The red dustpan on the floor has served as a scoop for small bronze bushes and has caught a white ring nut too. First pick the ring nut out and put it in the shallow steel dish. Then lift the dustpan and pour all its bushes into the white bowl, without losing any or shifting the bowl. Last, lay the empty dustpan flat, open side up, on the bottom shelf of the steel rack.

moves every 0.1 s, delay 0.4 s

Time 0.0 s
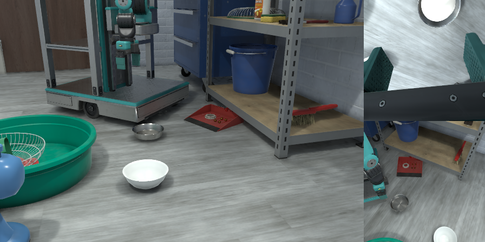C520 R446571614500600500548500587094e446443622

hold
R500502500
R500508500e500508500
R500515500e500515501
R500521500e500521500
R500526500e500526496
R500526500e500526496
R500522500e500522499
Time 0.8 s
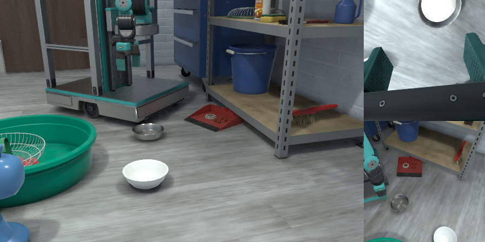C520 R446574614500600500549500587094e446445621

R500520500e500520501
R500521500e500521501
R500521500e500521501
R500522500e500522500
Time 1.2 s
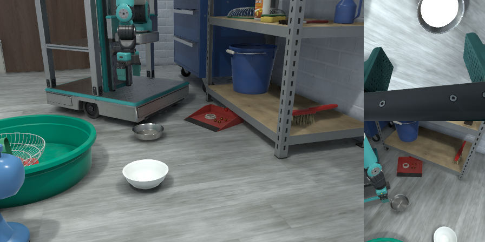C520 R446584614500600500548500587094e446455620

R500520500e500520501
R500520501e500520502
R500515500e500516506
R500508500e500509505
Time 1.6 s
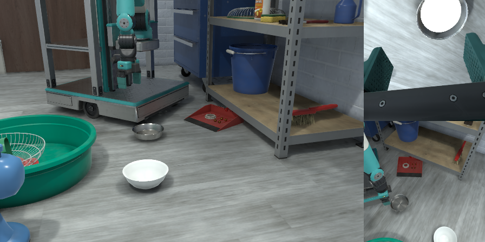C520 R446593614500600500548500587094e446464620

hold
hold
hold
hold
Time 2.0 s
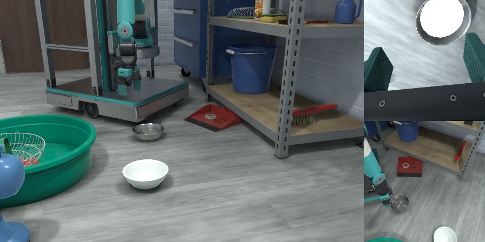C520 R446601614500600500548500587094e446472621

R507504502501499501500
R515509505502497503497
R528515510503494506500
R539520514503492507500
R546523519503491507500
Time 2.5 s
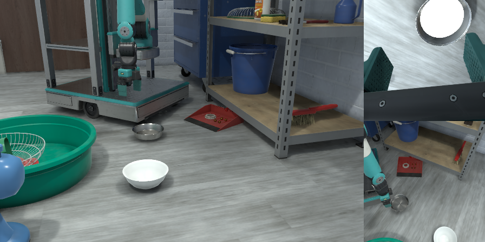C520 R446601614500600500549500587094e446473622

R549523523503491506495
R550523527502490504500
R550522530501490502500
R548520532500490500500
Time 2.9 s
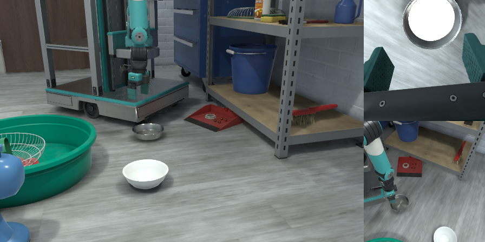C520 R457607618492600503542500591091e462479618

R548520535500489499495
R546518536500490497500
R547518538499490496500
R546517540499490495500
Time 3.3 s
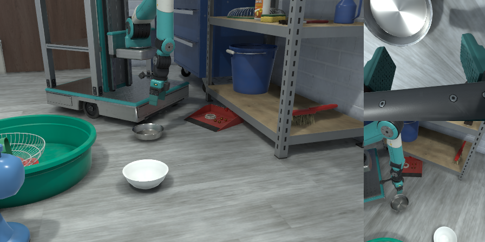C520 R477616629485599504529500596086e490489622

R545517541500490495497
R545516541500490495500
R544516541500490495500
R544516543501489495500
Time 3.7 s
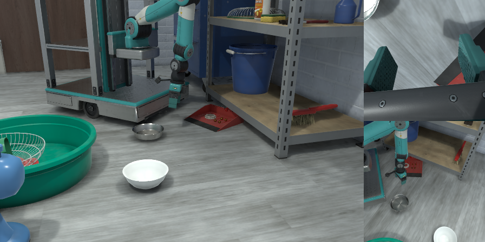C520 R497624644487599501514500599081e513497638

R542516542501490496500
R541515541500490497500
R536513536500491497500
R527510527501494498500
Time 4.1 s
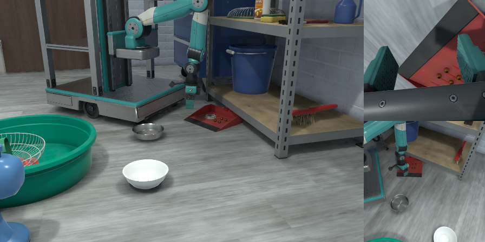C520 R516631662494600499499501600078e528504660

R517507517501496499500
R509503508
hold
hold
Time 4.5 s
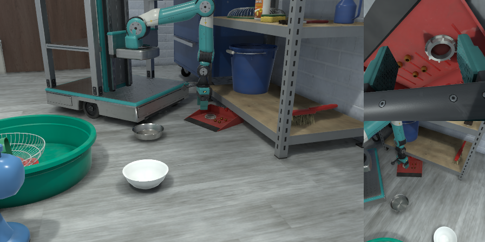C520 R534638679499600499485501599078e533510679

hold
hold
R503504500
R506509501
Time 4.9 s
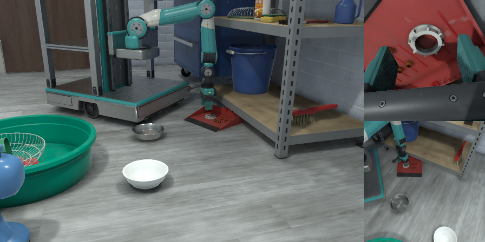C520 R538639684500600500481500598078e534511684

R509515501
R512519502
R511521502
R508519501
R504515500
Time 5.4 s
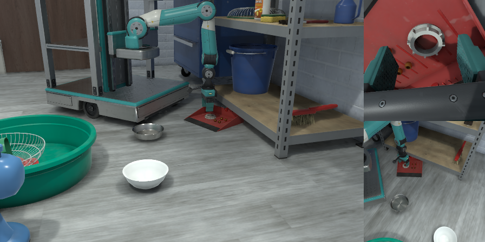C520 R540642684500600500481500598078e534513684

R502512500
R500509500
R500505500
R500502500
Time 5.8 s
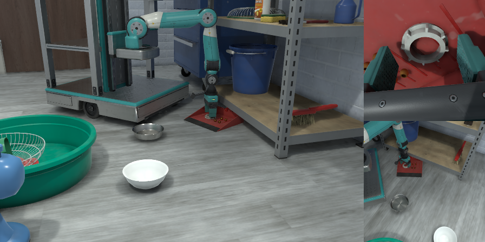C520 R544650684500600500481500598078e536522684

hold
hold
R500500500500500500467
hold
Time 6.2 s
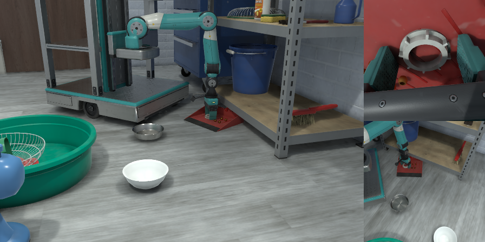C520 R544653684500600500481500598078e536526684

hold
hold
hold
hold
R499494500
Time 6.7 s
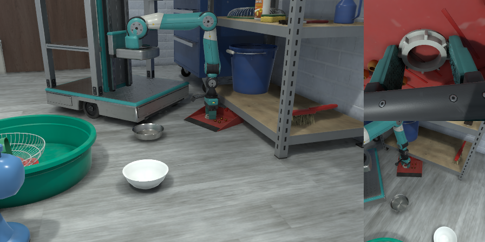C520 R544654684500600500481500598059e537526684

R497487498
R490481490
R481478479500499501500
R469480467
R461484460499499501500
R456486455499499501500
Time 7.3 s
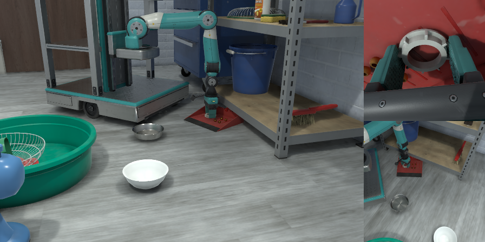C520 R543651684500600500481500598059e536523684

R456487455500499502500
R454487455500499502500
R455488456
R454490457
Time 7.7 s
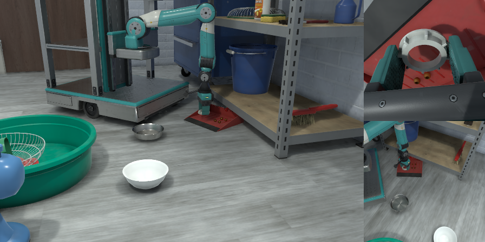C520 R531643671499600500480500598059e534515671

R454491457
R453493458
R450495458
R449500460500501500500
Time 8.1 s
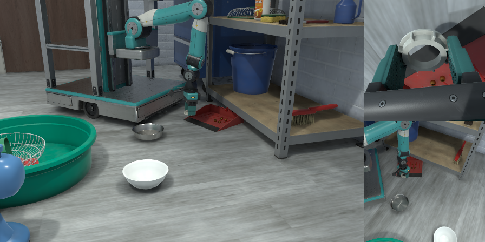C520 R512637652497600500478500598056e525510647

R448504462500501499500
R450508467500501499500
R454511471500501499500
R465511479500501499500
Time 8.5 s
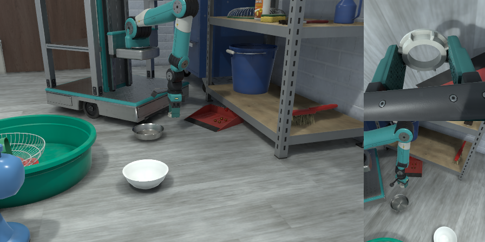C520 R492634634497600500479500598056e505508623

R476508487500501499500
R489504494
hold
hold
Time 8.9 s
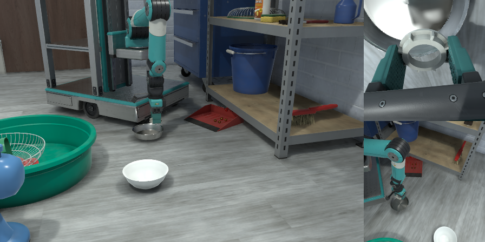C520 R471637620499600500480500598056e477511605

hold
R500504500
R500509500
R500516500
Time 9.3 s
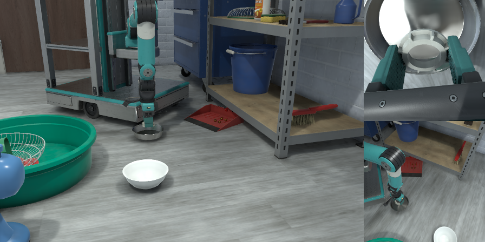C520 R465640616500600500481500598056e468513602

R500520500
R500519500
R500515500
R500511500
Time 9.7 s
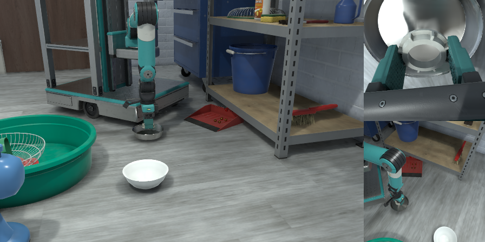C520 R465642616500600500481500598056e468515602

R500507500500500500517
hold
hold
hold
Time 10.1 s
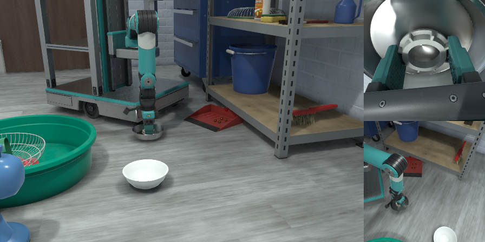C520 R465650616500600500481500598056e469523600

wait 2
R500493500
R501486501500500500497
R508476505500498499500
R516470511500496498495
R528470519500493497500
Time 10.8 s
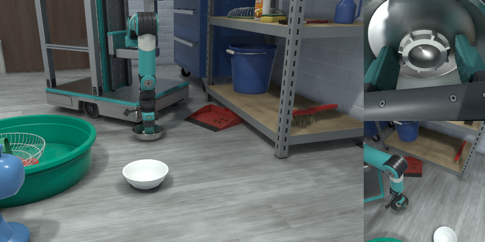C520 R465651616500600500481500598073e469524600

R538473528501490497494
R542480535502489496500
R544485541502489495494
R543491544502490495500
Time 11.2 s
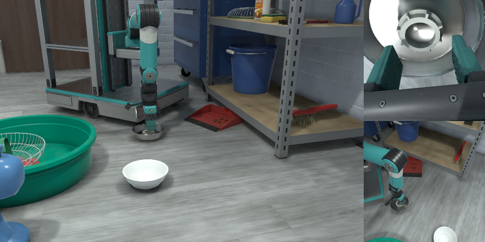C520 R468642619501600500478500598066e472515602

R542495545502491495495
R541499548503492494500
R539501550503493494494
R538504551503493494500
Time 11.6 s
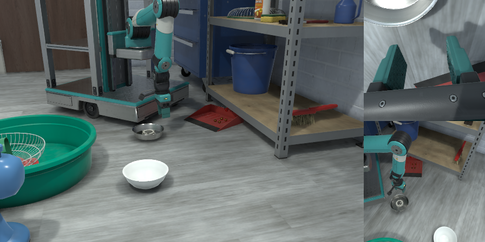C520 R485632633507600502463500593054e491507613

R536505551504493495500
R535506551504493495500
R535507551503493494500
R535507553504493495500
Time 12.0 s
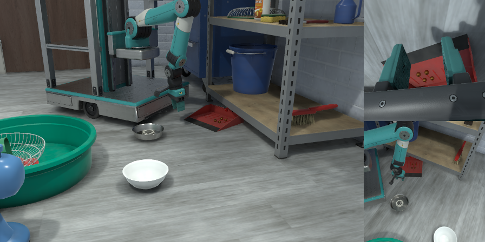C520 R503631653514599507453500588043e513508631

R534507552504494495497
R531505550504494495500
R529504547503494495500
R522503535502495497500
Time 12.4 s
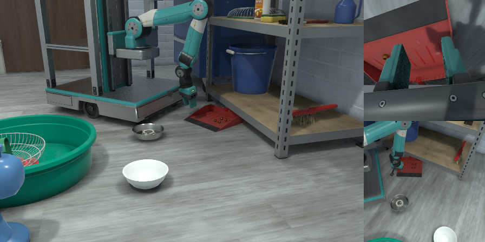C520 R518634675520597513444500583043e529512656

R514502523502496498500
R507500511
hold
hold
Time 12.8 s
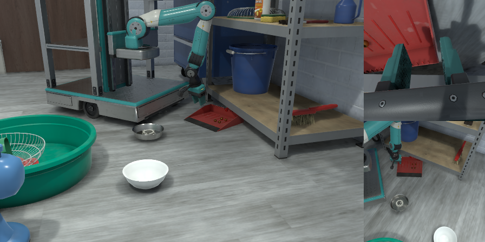C520 R531636696525595520436500577040e534513680

R500500499
hold
hold
R501505501
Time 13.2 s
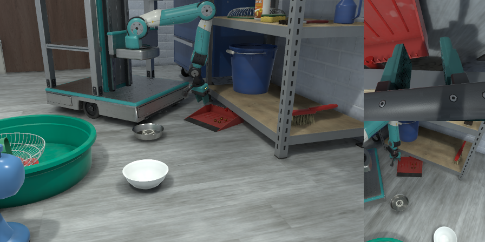C520 R535637702526594523434500575040e534513686

R502511502
R503517503
R504519503
R504519504
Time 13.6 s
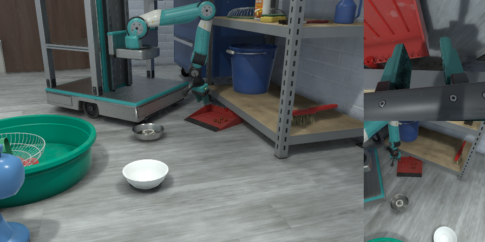C520 R535637702526594523434500575040e534513686

R504517504
R504515504
R504513503
R503510502
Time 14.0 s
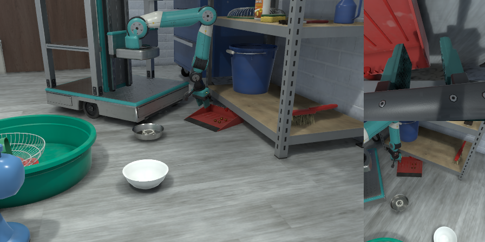C520 R536644703526594523434500575040e536519687

R502506501
R501503501
hold
R500500500
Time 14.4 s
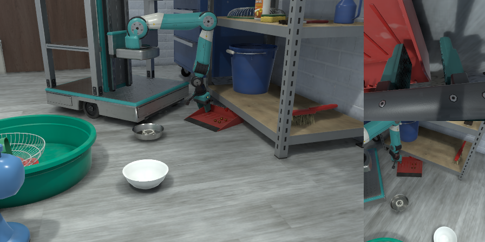C520 R538650705526594523434500575040e536526689

R500499500500500500460
hold
R500500500
hold
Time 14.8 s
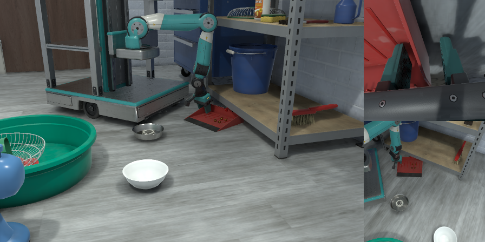C520 R538651705526594523434500575040e537528690

hold
hold
R500499500499500501500
R500498499498500503500
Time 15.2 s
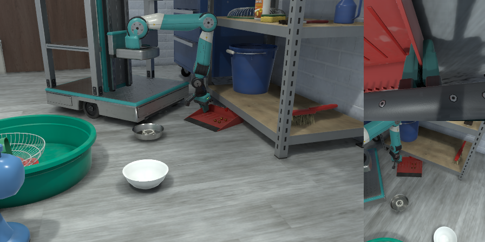C520 R538651705526594523434500575003e537528690

R499496497496500504500
R496495494496500505500
R493495486496500504500
R488497478497500503500
R485498472
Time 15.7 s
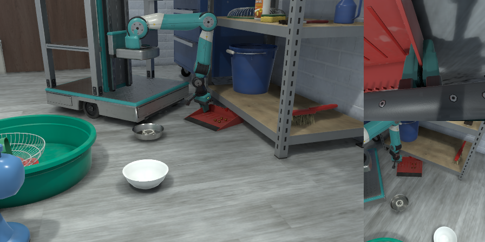C520 R538651705524595521434500575003e536527691

R483498469498500501500
R482499468498501500500
R482499467
R482499467
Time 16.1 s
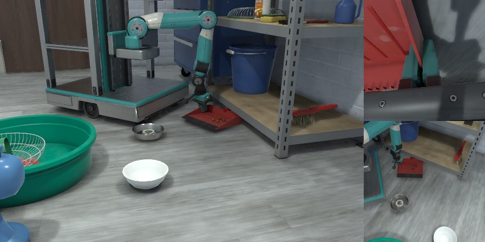C520 R534649698518597517434499575003e536524688

R482499466
R482500468
R482499468
R482497467
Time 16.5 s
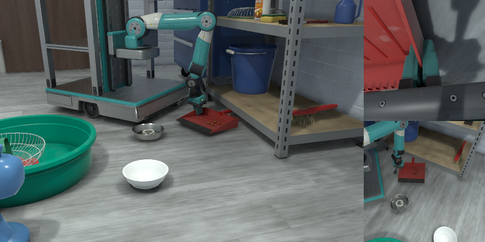C520 R527649685518597517434499575003e535525671

R484494469
R486488469498501499500
R489481468498502499500
R493476464499504499500
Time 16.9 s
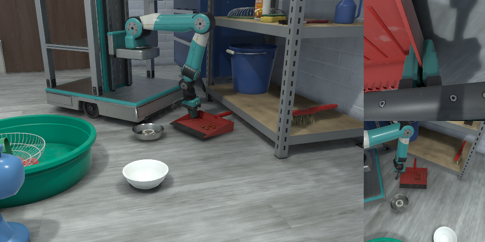C520 R519649671518597517434499575003e530526651

R497474458500505498500
R500475452500507498500
R501478448500508498500
R502480445500508497500
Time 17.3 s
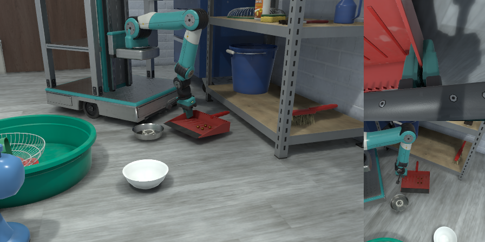C520 R513643657519597516435500576003e520522634

R502481444500508497500
R502482445500509497500
R503484443500509497500
R503486442500509497500
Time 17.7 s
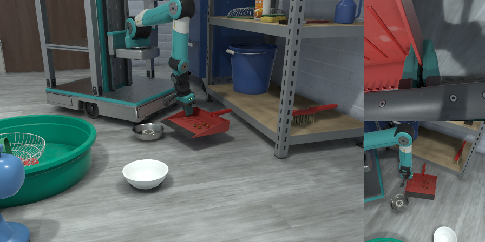C520 R513633637523596516444500583003e504509621

R502489443499509497500
R502491441499510496500
R502494443499510497500
R503496441499510497500
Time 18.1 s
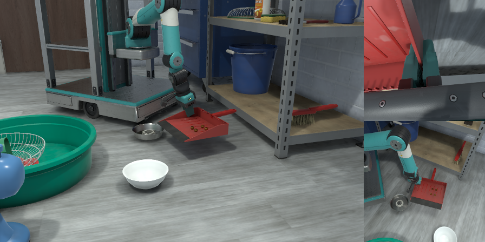C520 R514627613528595515454499589003e490503614

R503498441499509497500
R502502442499509496500
R503505443499509496500
R503507446498509497500
